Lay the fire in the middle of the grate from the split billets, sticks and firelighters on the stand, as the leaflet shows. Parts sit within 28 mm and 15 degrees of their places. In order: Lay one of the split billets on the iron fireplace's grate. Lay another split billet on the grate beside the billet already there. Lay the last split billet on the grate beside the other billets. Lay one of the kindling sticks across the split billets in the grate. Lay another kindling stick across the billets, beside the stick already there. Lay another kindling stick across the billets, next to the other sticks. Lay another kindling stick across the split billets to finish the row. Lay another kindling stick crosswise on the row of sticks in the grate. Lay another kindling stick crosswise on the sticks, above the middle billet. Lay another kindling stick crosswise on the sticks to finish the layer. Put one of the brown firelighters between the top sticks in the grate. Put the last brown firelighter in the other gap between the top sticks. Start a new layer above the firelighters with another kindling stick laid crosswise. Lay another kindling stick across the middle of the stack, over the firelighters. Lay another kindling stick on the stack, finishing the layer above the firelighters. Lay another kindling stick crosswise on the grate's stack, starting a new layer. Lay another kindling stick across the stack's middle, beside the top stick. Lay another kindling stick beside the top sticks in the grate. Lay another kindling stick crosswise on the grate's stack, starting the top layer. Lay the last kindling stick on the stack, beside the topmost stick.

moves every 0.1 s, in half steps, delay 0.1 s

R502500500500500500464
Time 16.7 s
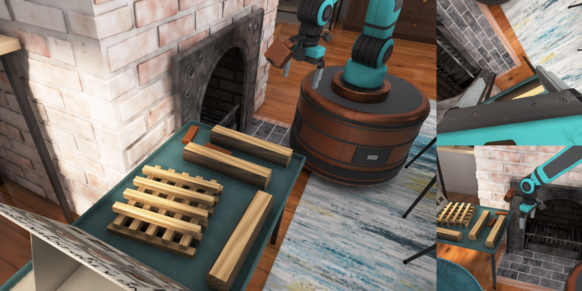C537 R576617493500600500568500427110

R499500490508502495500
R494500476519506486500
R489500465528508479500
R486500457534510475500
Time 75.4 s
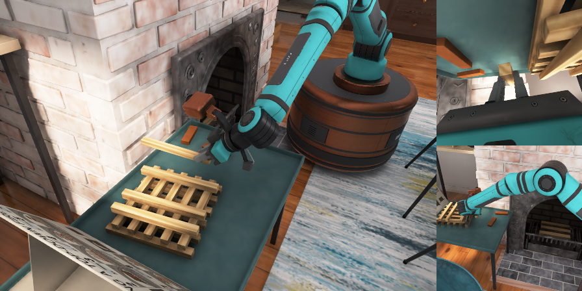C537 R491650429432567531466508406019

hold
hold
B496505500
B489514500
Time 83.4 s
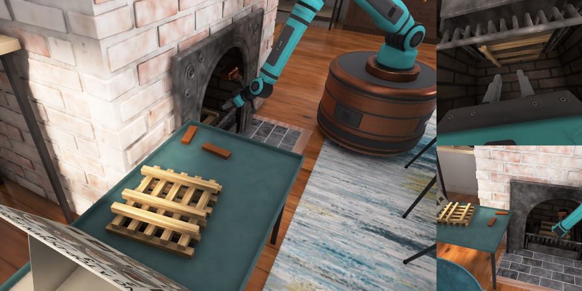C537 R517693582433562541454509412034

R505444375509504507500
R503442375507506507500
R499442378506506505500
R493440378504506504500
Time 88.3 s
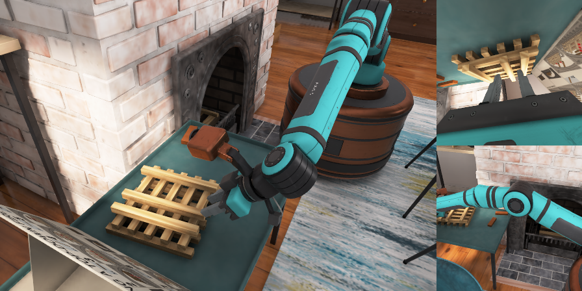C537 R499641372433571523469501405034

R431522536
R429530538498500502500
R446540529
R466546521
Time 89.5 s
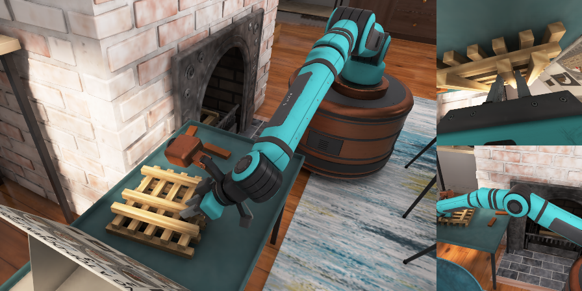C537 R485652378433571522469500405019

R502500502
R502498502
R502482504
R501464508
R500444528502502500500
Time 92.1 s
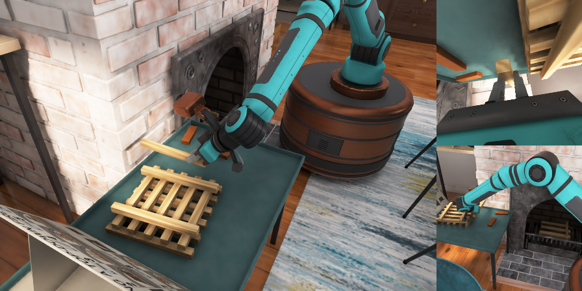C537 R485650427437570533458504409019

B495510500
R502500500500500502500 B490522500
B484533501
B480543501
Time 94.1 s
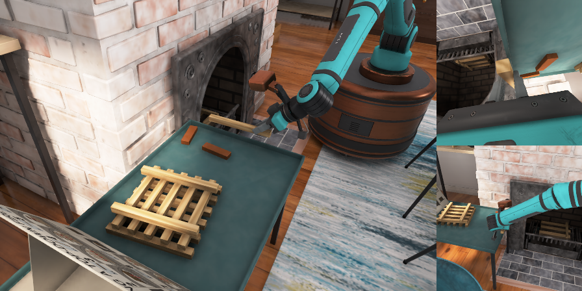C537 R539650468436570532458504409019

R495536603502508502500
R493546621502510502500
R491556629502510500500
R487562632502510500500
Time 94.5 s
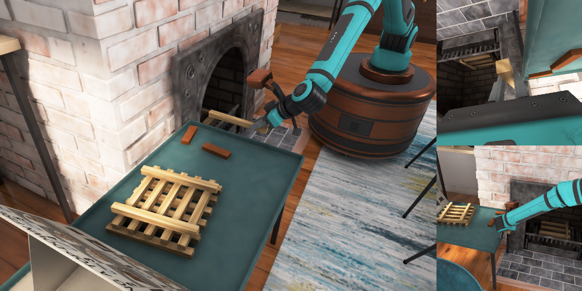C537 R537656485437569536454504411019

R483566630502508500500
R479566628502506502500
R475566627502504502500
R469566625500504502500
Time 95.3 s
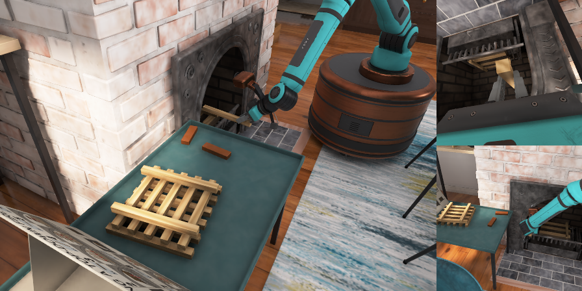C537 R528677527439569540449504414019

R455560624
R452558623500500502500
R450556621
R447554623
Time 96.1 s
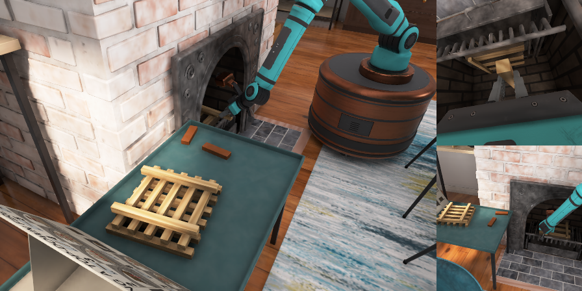C537 R510696568439569538450503414019

R438550620498496500500
R440552620498496500500
R440556618498496500500
R442562616496496502500
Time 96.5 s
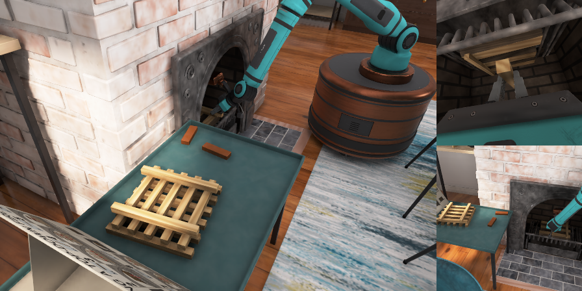C537 R499704588438570536452502413019

R447574607
R452582595498498502500
R466586569498498500500
R478582548
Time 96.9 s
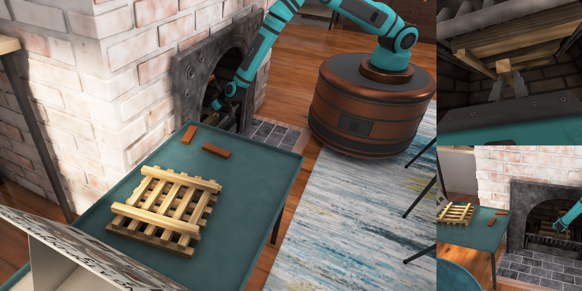C537 R490717605438571534453501412019

R490566525
R497550512500500502515
R500530502
hold
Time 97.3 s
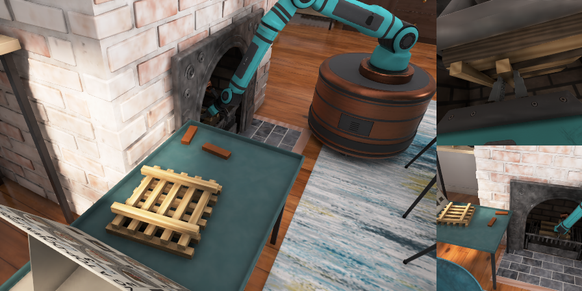C537 R488728610438571533453500412034

hold
R504498498
R513486493
R525470486
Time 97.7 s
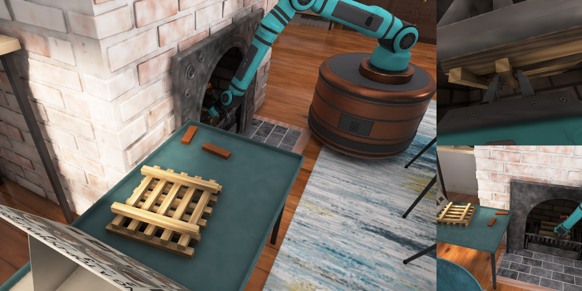C537 R488728610437571533453500412034

R536444475
R547422464502498502500
R554408447504498502500
R558404431506498501500
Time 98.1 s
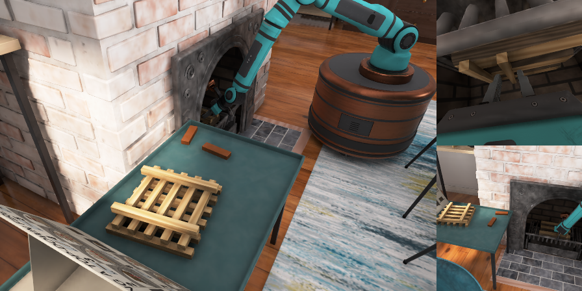C537 R494719605437570533454500411034

R557416421506498501500
R550432423506498501500
R533458445
R517480470504500500500
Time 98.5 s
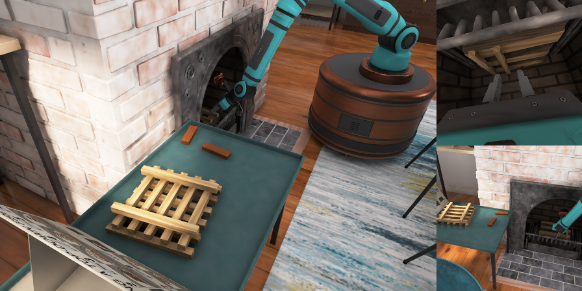C537 R503705593435568534455502411034

hold
hold
hold
hold
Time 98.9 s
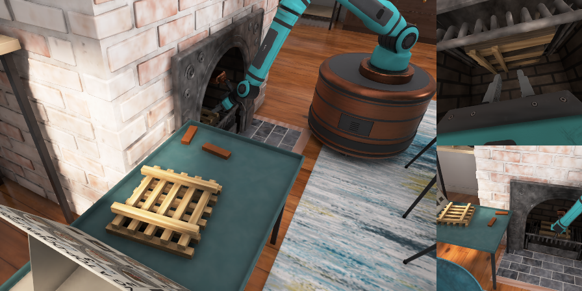C537 R504704591436568535455504411034

hold
R507488469502502504500
R515474438507504507500
R524460404511504513500
R530454387513506515500
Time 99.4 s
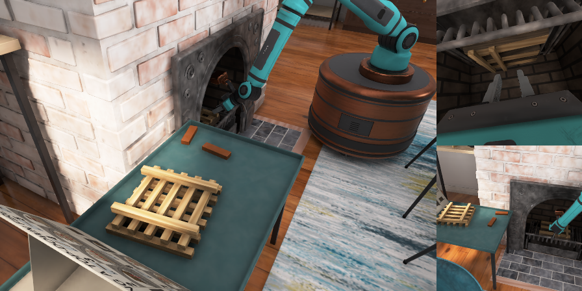C537 R506700583434564538454504412034

R533450377513506515500
R531448373511506515500
R525444371511506513500
R517440372509506511500
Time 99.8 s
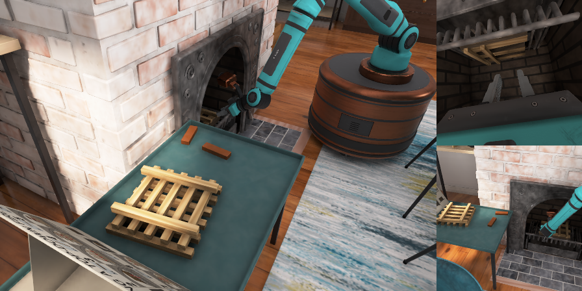C537 R511692562430556545450506414034

R505434375507506507500
R491428378505506506500
R480424381500506502500
R470422384498506500500
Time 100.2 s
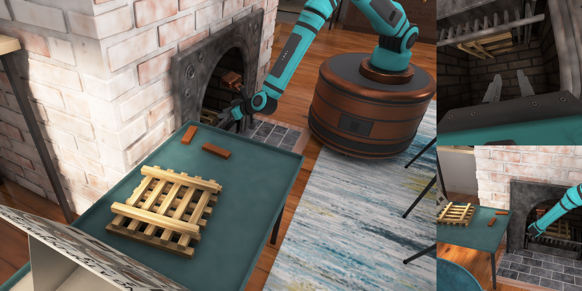C537 R510680542430552549447507416034

R464420387496506496500
R460418389495506494500
R458418391495504494500
R459418393494504495500
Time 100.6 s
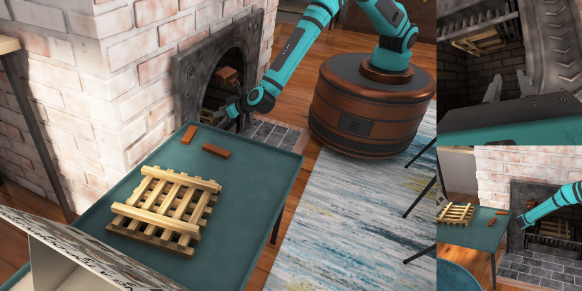C537 R504666523433555550444507418034

R458418391492502495500
R456416391491502493500
R455416394489502493500
R456416391489500493500
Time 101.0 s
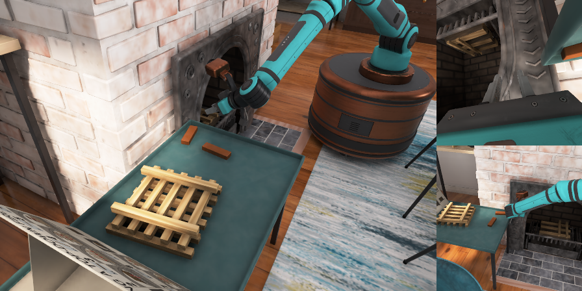C537 R497652505436560549443505418034

R455416394487500491500
R455418396485498491500
R456424406485498491500
R461436419485496491500
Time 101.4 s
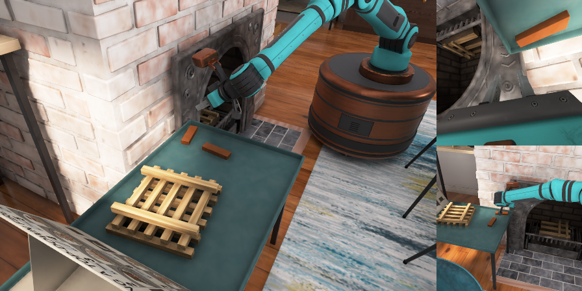C537 R489639488440567544443502418034

R473458446
hold
hold
hold
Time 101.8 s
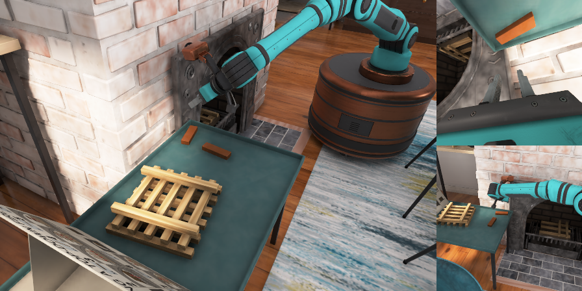C537 R485634481441571540444500417034

R502500500
R502500500
B501498501
B505491505
B509482510
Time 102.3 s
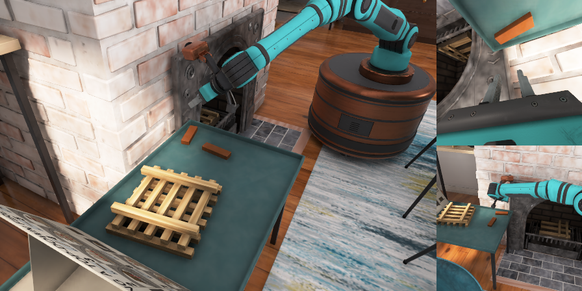C537 R485633479441570539445500417034

R502504498500500500500 B514473515
B519465520
B523457525
B525452528
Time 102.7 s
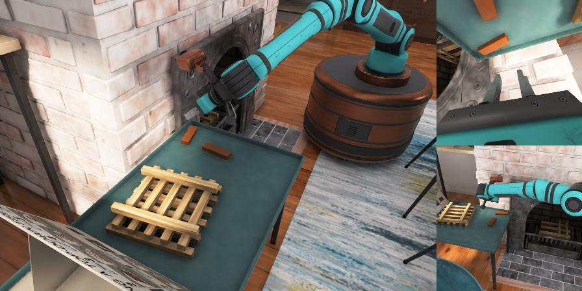C537 R483633455439570536449500414034

R498504502 B529447532
B530444532
B530443532
B530445532
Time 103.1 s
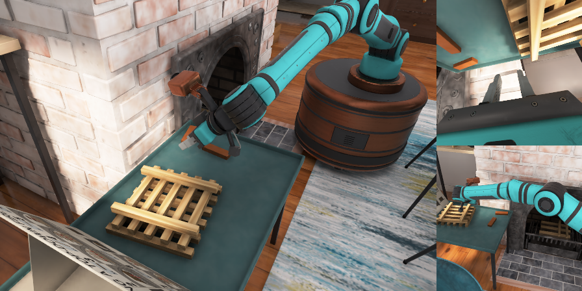C537 R482634414436570530458500409034

B529447531
B526451529
B523456525
B520463521
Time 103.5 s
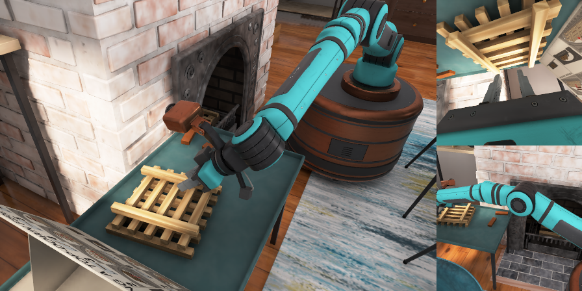C537 R486634377433570524466500406034

B516471517
B511480512
B506490507
hold
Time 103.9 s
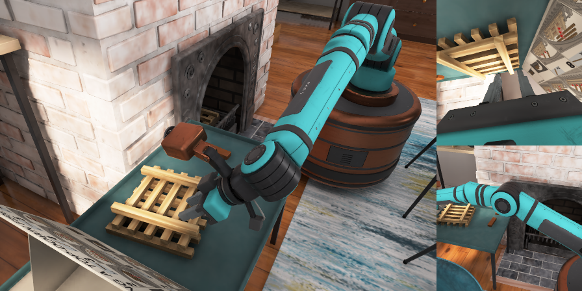C537 R488634361432570522469500405034

hold
hold
hold
hold
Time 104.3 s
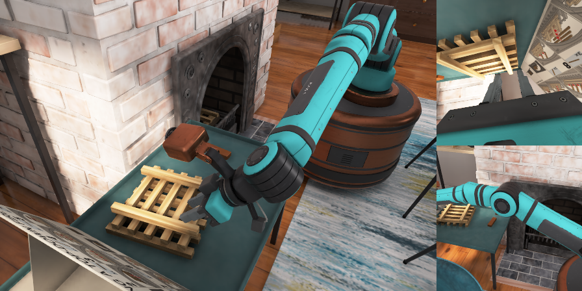C537 R489634361432570522470500405034

hold
R480512520
R459526536500502500500
R453544540
R463558531
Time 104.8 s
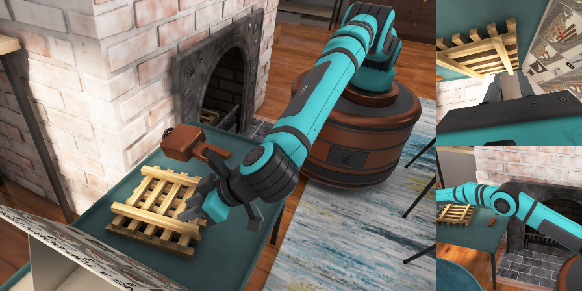C537 R484636364432570522469500405034

R481570518
R491574511
R497564506498500500500
R500548504
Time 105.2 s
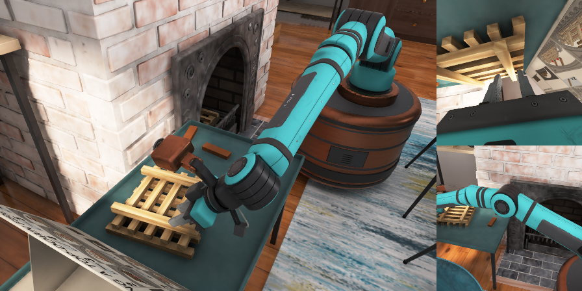C537 R481647367433570522469500405034

R500530502
hold
hold
R502498502500500500476
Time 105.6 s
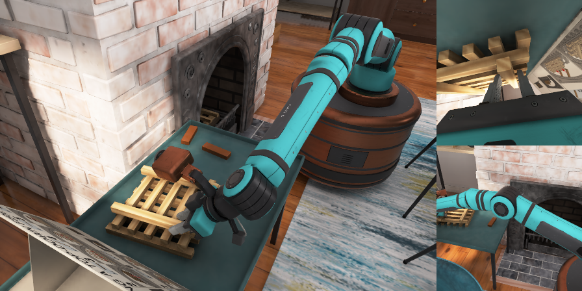C537 R481653367433571522469500405034

hold
hold
hold
R500496502
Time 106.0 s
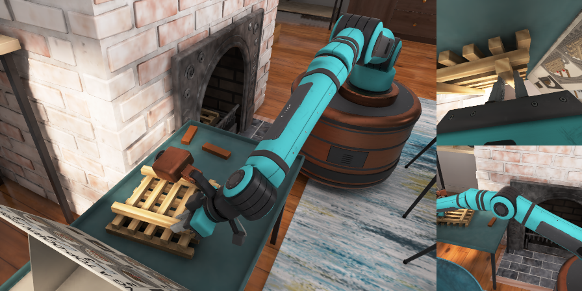C537 R481652367433571522469500405019

R500482504
R501464508
R506446524502502498500
R512440545
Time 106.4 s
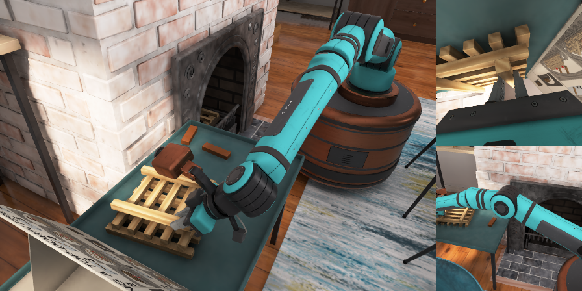C537 R481648368433571522469500405019

R519446577504504498500
R525454602506504497500
R531470622508504495500
R536482633508504495500
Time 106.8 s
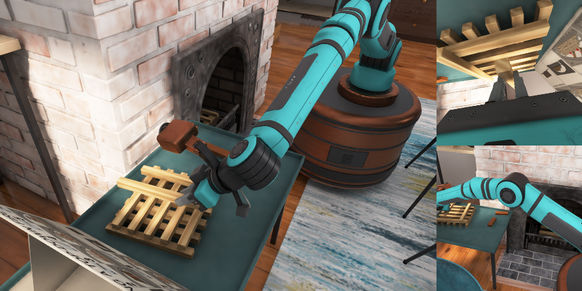C537 R484640383434571525467503406019

R536496637508504497500
R536506639508504497500
R534516638508502497500
R534522638508502497500
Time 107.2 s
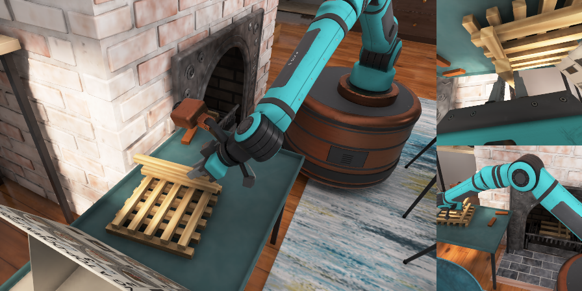C537 R490640405436571529466507406019

R532528636508502499500
R530532636508502499500
R530536632508500499500
R529538630508500499500
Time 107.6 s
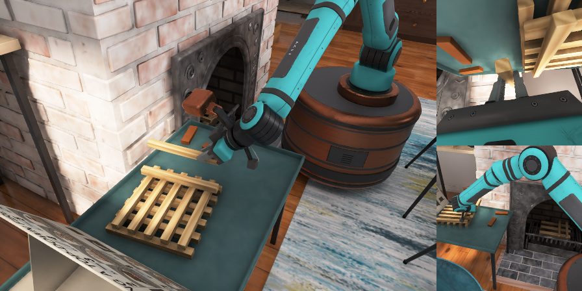C537 R495645427436570532465511407019

R526536618506500501500
R525534600506500501500
R516522567
R509512535
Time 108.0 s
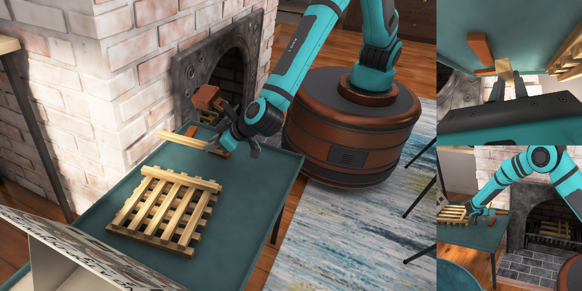C537 R498651445436568534466514407019

hold
hold
hold
hold
B498507500
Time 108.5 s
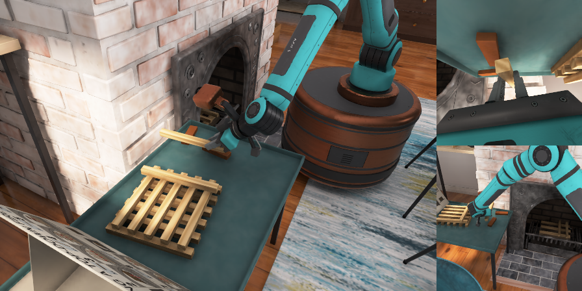C537 R498651446436568535465515407019

B493518500
B488531500
B485541500
B482549500
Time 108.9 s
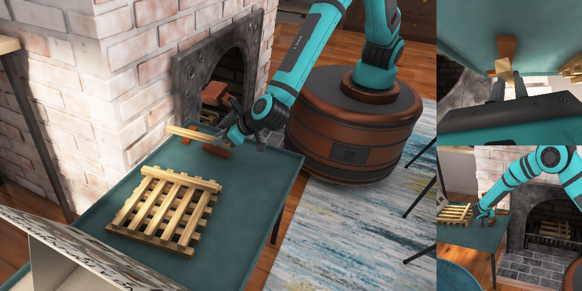C537 R507651456436568535465515407019

B479555500
B478558500
B478558500
B480555499
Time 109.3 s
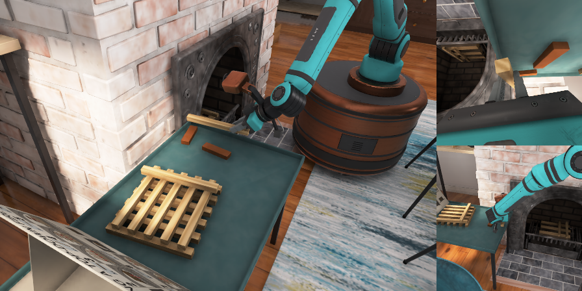C537 R524651476436568535465515407019

B482548499
B485539500
B489529500
B494517500
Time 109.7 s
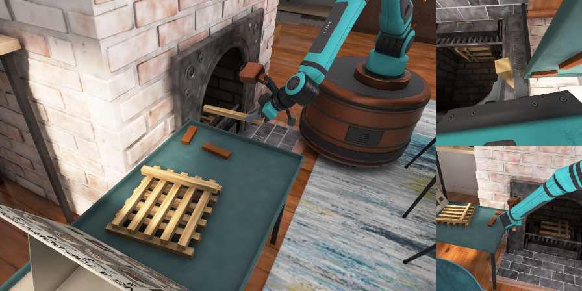C537 R535651491436568535465514407019

hold
hold
hold
hold
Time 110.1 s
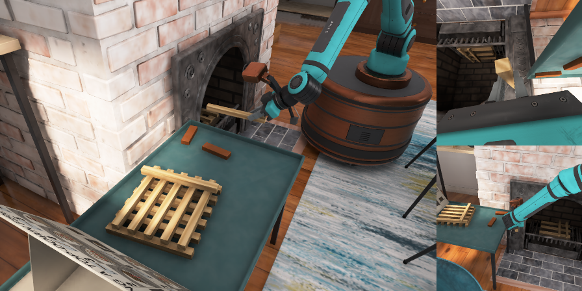C537 R536652492436568535465515407019

R504518528500502500500
R505542558500502498500
R504562590500504496500
R503572606500504496500
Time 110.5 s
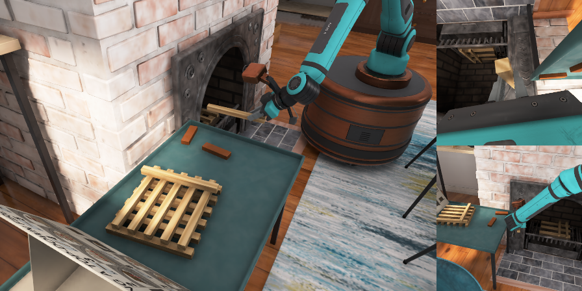C537 R537657499437569535464515408019

R498576617500504496500
R492578619500504496500
R482576620
R474574619498504498500
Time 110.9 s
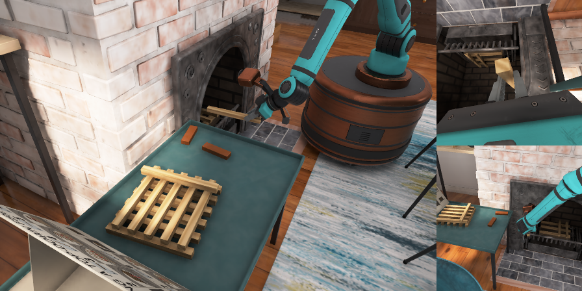C537 R535669519439571536463515408019

R466572617498504498500
R460570616496504498500
R456570614496504498500
R450568613494506501500
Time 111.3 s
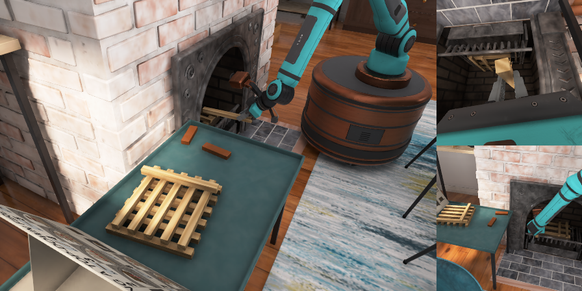C537 R528681538441572536461514409019

R443566611494506501500
R437564610494506501500
R429558607494504503500
R423556603494504503500
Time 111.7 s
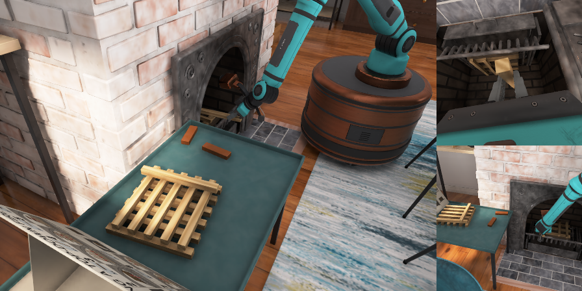C537 R518692556443574535458511410019

R416554600494504505500
R412554596494504505500
R410554594495504506500
R408554592495504506500
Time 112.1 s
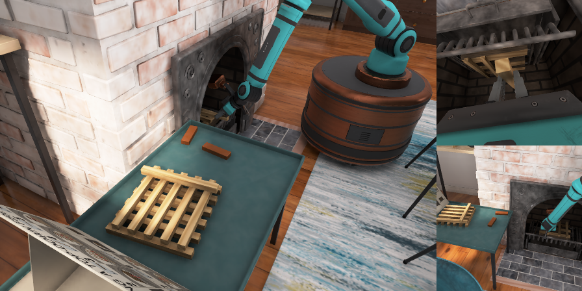C537 R503701572442574534456507411019

R408558590495502508500
R409562586495502510500
R415574580497502510500
R424582569497502510500
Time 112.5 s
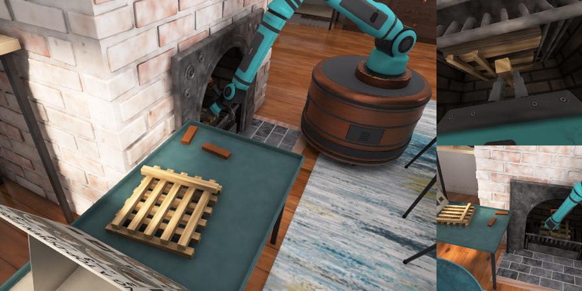C537 R488712587440573533454502411019

R442584551
R461578534
R479564516500500504500
R491548507500500504515
